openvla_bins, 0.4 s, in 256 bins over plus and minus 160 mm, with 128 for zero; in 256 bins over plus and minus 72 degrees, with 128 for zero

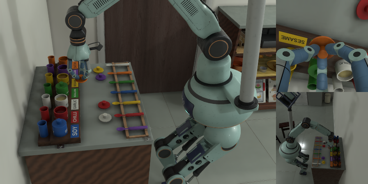R -239 -69 1256, -3 82 57, -8 56 -82, 11, tips 0 -13 145, 12 7 146, -11 7 146. Base. Camera 776, 4 -82 -57

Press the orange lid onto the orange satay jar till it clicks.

91 84 179 128 127 128 48 128 128 128 128 128 128 128 128 128 128 128 128
